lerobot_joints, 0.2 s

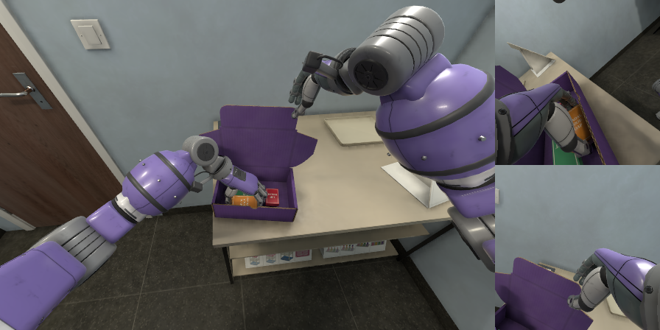R joints 79 31 -39 116 36 -89 55, 559 -66 1137, 25 28 -93, 96 3 27, 30, tips 15 24 124, 21 70 125, 4 69 126, -13 70 122. L joints 59 26 -43 89 71 -77 -50, 469 45 860, 0 1 -100, -3 100 1, 71, tips 15 -4 124, 21 -90 126, 4 -90 125, -13 -90 121. Torso joints 468. Base. Camera 149 7 1357, 70 6 -72, 9 -100 0
{"right_j1.pos": 79.4, "right_j2.pos": 30.6, "right_j3.pos": -38.9, "right_j4.pos": 116.2, "right_j5.pos": 36.3, "right_j6.pos": -88.5, "right_j7.pos": 55.1, "right_grip.pos": 31, "right_thumb_x.pos": 15.1, "right_thumb_y.pos": 24.4, "right_thumb_z.pos": 124.3, "right_index_x.pos": 20.6, "right_index_y.pos": 69.5, "right_index_z.pos": 125.2, "right_middle_x.pos": 3.9, "right_middle_y.pos": 69.5, "right_middle_z.pos": 125.5, "right_ring_x.pos": -12.5, "right_ring_y.pos": 69.8, "right_ring_z.pos": 121.6, "left_j1.pos": 59.0, "left_j2.pos": 26.0, "left_j3.pos": -43.2, "left_j4.pos": 89.5, "left_j5.pos": 70.9, "left_j6.pos": -77.4, "left_j7.pos": -49.9, "left_grip.pos": 74, "left_thumb_x.pos": 15.2, "left_thumb_y.pos": -4.4, "left_thumb_z.pos": 124.4, "left_index_x.pos": 21.1, "left_index_y.pos": -89.9, "left_index_z.pos": 125.5, "left_middle_x.pos": 3.6, "left_middle_y.pos": -90.2, "left_middle_z.pos": 125.0, "left_ring_x.pos": -12.9, "left_ring_y.pos": -90.1, "left_ring_z.pos": 121.5, "t1.pos": 467.7, "forward.pos": 0.0, "left.pos": 0.0, "turn_left.pos": 0.0}

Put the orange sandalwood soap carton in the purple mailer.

{"right_j1.pos": 81.7, "right_j2.pos": 25.9, "right_j3.pos": -41.1, "right_j4.pos": 108.1, "right_j5.pos": 33.3, "right_j6.pos": -85.3, "right_j7.pos": 53.5, "right_grip.pos": 32, "right_thumb_x.pos": 15.2, "right_thumb_y.pos": 24.0, "right_thumb_z.pos": 124.2, "right_index_x.pos": 20.6, "right_index_y.pos": 69.7, "right_index_z.pos": 125.2, "right_middle_x.pos": 4.0, "right_middle_y.pos": 69.2, "right_middle_z.pos": 125.5, "right_ring_x.pos": -12.5, "right_ring_y.pos": 69.8, "right_ring_z.pos": 121.7, "left_j1.pos": 58.2, "left_j2.pos": 25.5, "left_j3.pos": -43.4, "left_j4.pos": 87.5, "left_j5.pos": 70.4, "left_j6.pos": -75.7, "left_j7.pos": -51.9, "left_grip.pos": 58, "left_thumb_x.pos": 15.5, "left_thumb_y.pos": -28.4, "left_thumb_z.pos": 122.5, "left_index_x.pos": 20.8, "left_index_y.pos": -76.5, "left_index_z.pos": 125.5, "left_middle_x.pos": 3.8, "left_middle_y.pos": -82.9, "left_middle_z.pos": 124.6, "left_ring_x.pos": -12.5, "left_ring_y.pos": -86.5, "left_ring_z.pos": 121.6, "t1.pos": 467.7, "forward.pos": 0.0, "left.pos": -0.2, "turn_left.pos": 0.0}
